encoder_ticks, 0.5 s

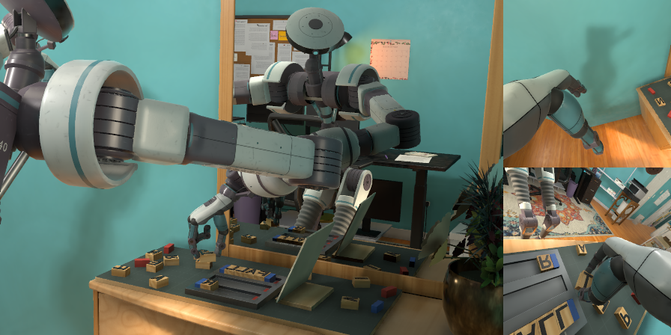R joints 100 49 -90 89 116 -73 -88, 670 -204 95, 0 -2 -100, -49 87 -1, 23, tips 21 26 153, 23 85 155, 9 54 80. L joints 98 57 -41 114 65 -99 43, 702 304 485, 0 0 -100, -100 0 0, 119, tips 22 14 152, 30 -130 154, 6 -130 154. Torso joints 447. Camera -969 -748 649, 95 24 -17, 25 -97 3
3184,2601,1025,3056,3372,1215,1052,23,21,26,153,23,85,155,9,54,80,3163,2696,1578,3345,2787,922,2535,119,22,14,152,30,-130,154,6,-130,154,447

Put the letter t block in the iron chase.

3184,2742,983,3234,3201,1553,1577,9,22,44,150,25,67,151,9,56,79,3163,2695,1577,3344,2786,922,2534,119,22,14,152,30,-130,154,6,-130,154,448
